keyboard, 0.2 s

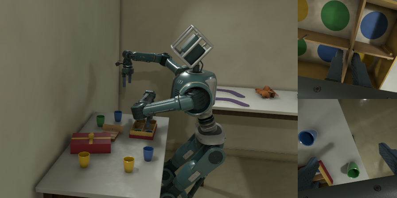R -131 589 2150, 1 100 0, 26 0 97, 110. L 32 792 1872, 0 100 0, 15 0 99, 17. Base. Camera 829, 1 31 95, 100 -5 0

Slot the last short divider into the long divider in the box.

L> a2 r23 s1
